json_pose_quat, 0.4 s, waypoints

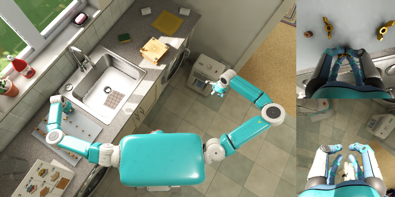R 418 -383 231, 0 0 -100, 50 -86 0, 26, tips 0 -20 123, 20 0 123, 0 20 123, -20 0 123. L 395 650 25, 0 0 -100, 14 99 0, 11, tips 0 12 124, 13 0 124, 0 -13 124, -12 0 124. Base. Camera -70 42 1438, 36 2 -93, -3 -100 -3
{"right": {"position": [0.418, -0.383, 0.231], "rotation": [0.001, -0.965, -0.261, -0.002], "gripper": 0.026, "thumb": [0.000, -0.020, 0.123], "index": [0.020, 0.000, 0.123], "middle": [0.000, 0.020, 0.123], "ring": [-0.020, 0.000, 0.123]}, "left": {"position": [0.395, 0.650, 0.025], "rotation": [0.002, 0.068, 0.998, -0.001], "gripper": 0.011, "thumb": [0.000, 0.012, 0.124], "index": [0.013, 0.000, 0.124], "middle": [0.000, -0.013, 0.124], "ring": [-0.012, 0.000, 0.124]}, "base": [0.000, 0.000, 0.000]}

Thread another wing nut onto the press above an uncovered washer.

{"right": {"gripper": 0.027}, "left": {"position": [0.396, 0.650, 0.024], "rotation": [0.003, 0.068, 0.998, -0.001], "gripper": 0.000, "thumb": [0.000, -0.004, 0.115], "index": [-0.007, 0.000, 0.111], "middle": [0.000, 0.009, 0.111], "ring": [0.009, 0.000, 0.111]}}
